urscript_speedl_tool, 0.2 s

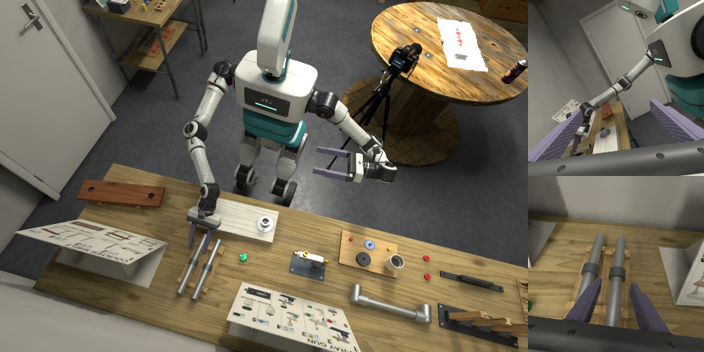R -221 1121 292, -23 71 -67, -95 0 32, 54. L 252 860 573, -97 7 25, 26 32 91, 128. Base. Camera 1194, 4 87 50, 100 -5 0

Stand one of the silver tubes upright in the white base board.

speedl(in_tool([-0.012, 0.002, 0.028, 0.00, 0.00, 0.00]), a=5) # right
rq_move(147) # right
speedl(in_tool([0.000, 0.000, 0.000, 0.00, 0.00, 0.00]), a=5) # left
rq_move(0) # left
set_base([0.000, 0.000, 0.00])
